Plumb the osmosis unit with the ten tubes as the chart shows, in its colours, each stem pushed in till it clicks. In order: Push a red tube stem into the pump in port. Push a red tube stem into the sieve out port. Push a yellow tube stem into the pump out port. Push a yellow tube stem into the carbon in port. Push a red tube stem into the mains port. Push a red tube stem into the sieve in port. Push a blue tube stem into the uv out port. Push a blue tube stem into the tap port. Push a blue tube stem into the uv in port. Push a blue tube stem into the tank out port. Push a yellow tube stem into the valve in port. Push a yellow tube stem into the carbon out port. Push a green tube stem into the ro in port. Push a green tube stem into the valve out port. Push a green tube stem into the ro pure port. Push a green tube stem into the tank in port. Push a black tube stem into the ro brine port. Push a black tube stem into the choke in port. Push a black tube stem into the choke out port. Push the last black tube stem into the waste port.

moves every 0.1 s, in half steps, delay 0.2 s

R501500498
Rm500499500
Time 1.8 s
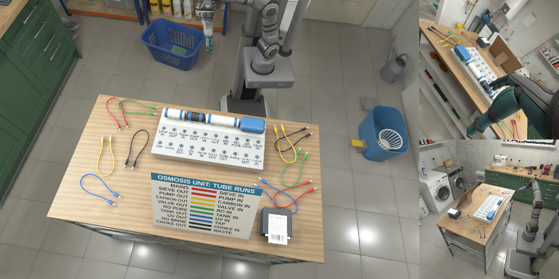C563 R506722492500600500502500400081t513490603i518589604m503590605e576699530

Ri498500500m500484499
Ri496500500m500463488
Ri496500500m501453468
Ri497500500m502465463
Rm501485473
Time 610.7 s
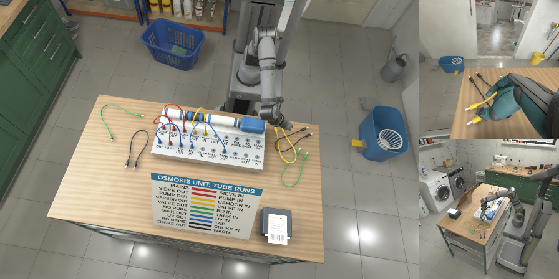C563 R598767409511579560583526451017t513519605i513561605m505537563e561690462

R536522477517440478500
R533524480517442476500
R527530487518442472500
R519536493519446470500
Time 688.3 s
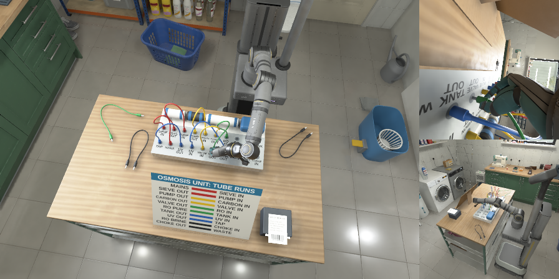C563 R512777382478573564405499468001t513531604i513551605m506538553e565721436

R499506504t504527486
R499510502
R498514501500500500500
R498516501
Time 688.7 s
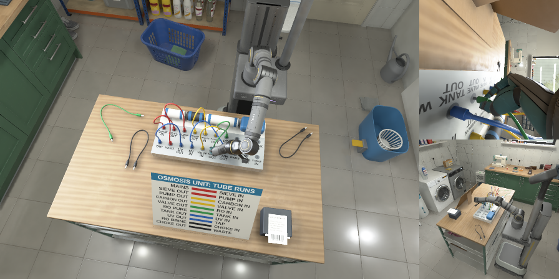C563 R512778382480579559405500468001t513531604i513551605m506538553e565716438

R499516502
R502516501
R502520501
R503522503
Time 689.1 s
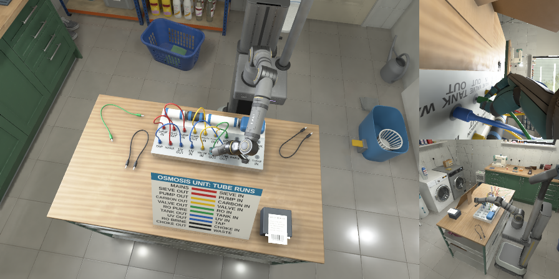C563 R512779383479579558405499468000t513532604i513551605m506538553e565716437

R503524505
R501524504t505525488
R499524504501500498500
Rt504526487
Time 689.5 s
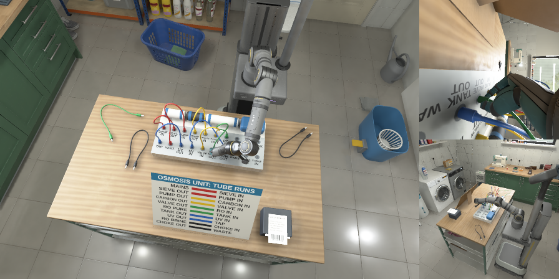C563 R512781383479579558405498468000t512532604i513552605m506538553e566717437

hold
hold
R499516502
R500508500
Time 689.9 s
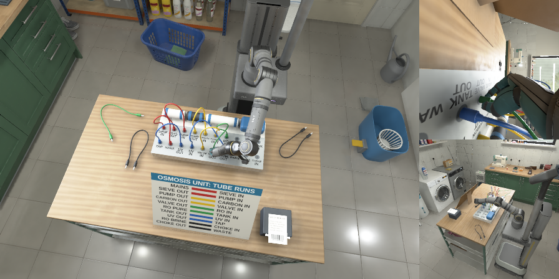C563 R512782383479579558405498468000t509533603i513552605m506538553e566717437

R498504499
R498502499
hold
hold
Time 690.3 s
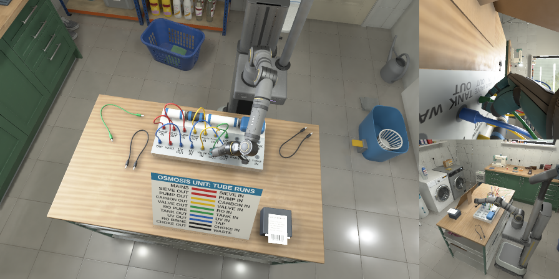C563 R512781383479579558405499468000t510533603i513552605m506538553e566717437

Rt505523489i505475489
Rt502511496i502488496
Rt500499500i500501500
hold
Rt500499500i500501500
Rt501498500i500501500
Rt501496500i500503500
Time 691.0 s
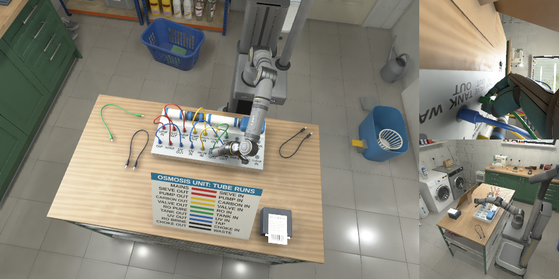C563 R512782382480579558405499468003t509531604i513554605m506538553e566717437

Rt502488500i500509499m500499504
Rt502490501i500507500m500498506
Ri500503500m500498506
Rt502496500i500499500m499500505
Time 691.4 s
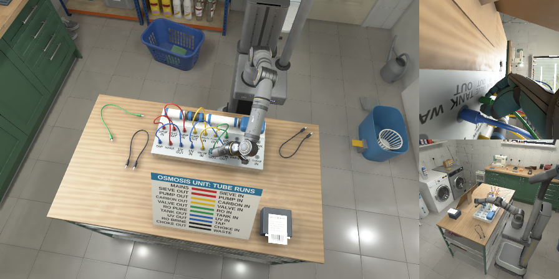C563 R512782383480579558405499468013t511523604i513560605m506537555e565717437

R501488496496498499500t502497500i500498500m499500504
R501472488493494496500
R505446476487486494500
R507426469484480491500
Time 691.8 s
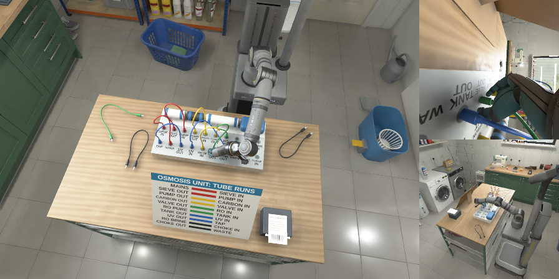C563 R512781382480579557405499467017t513519604i513561605m505536561e566716438

R514406465480468488500t499500500
R521394462477456485500t499501500
R524384467475452485500
R524376474473458484500
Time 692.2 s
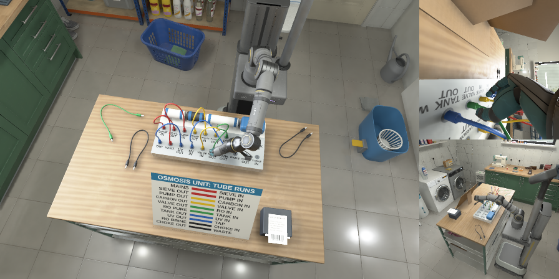C563 R514768376477586546411501454018t513518604i513561605m505536562e566706444

R519372485475472485500
R514368496475484485500
R505368504477492485500
R499366510477496485500
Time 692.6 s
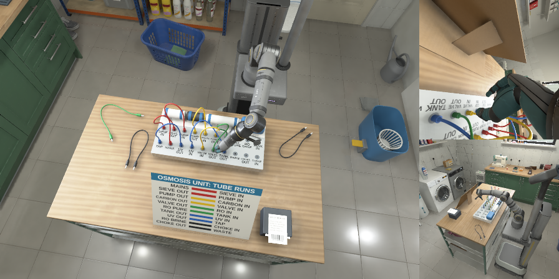C563 R518747371477594527424500434017t512518604i513561605m505536562e565694455

R475380522474500482500
R445398534469504479500
R409428549463510475500
R387454555460514474500
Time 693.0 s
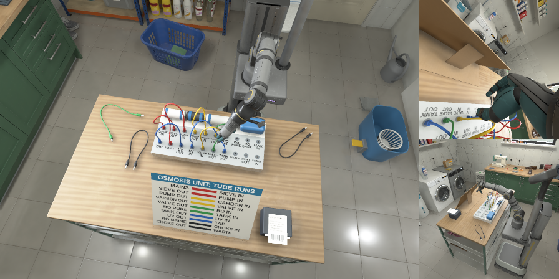C563 R517724373486598511426497433017t512519604i513561605m505536562e562689463

R377476559458518473500
R373484558456518473500
R375490558456518473500
R375496560456518473500
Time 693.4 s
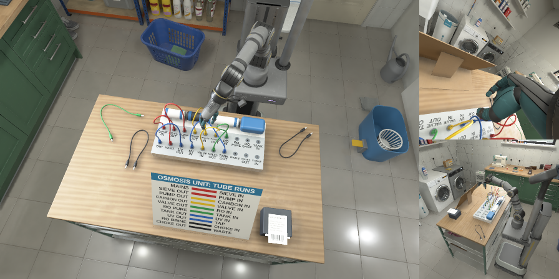C563 R498716381502599488420494441017t512519604i513561605m505536562e556686472

R375504560458516473500
R375510560460516474500
R375514558461516476500
R376516556461516476500
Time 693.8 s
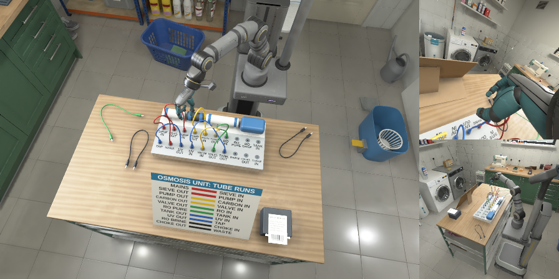C563 R477716391515591462413494451017t512519604i513561605m505536562e548687476

R378518557463516477500
R380518555463514477500
R397516548468514481500
R418514539473512484500
